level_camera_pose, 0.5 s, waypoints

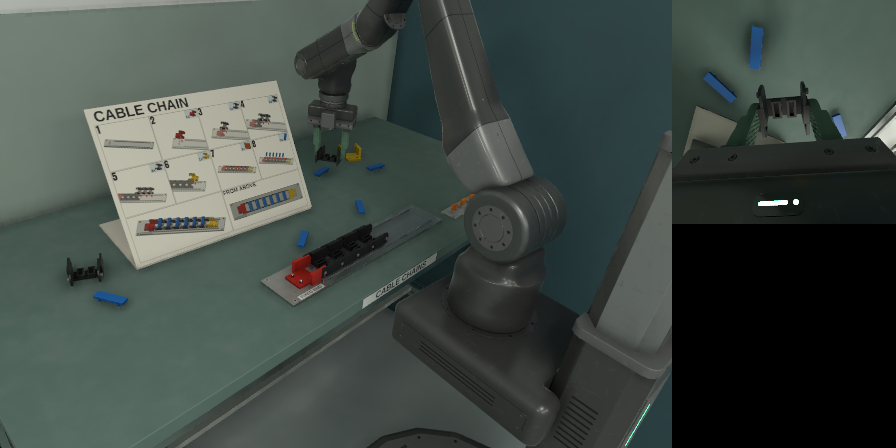R 24 499 1169, 1 100 0, 97 -1 -25, 56. Base. Camera 593, 4 52 86, 100 -8 0
R506625542501600500597499475056 B500500500

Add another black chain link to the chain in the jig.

R528625501504600498582496443046
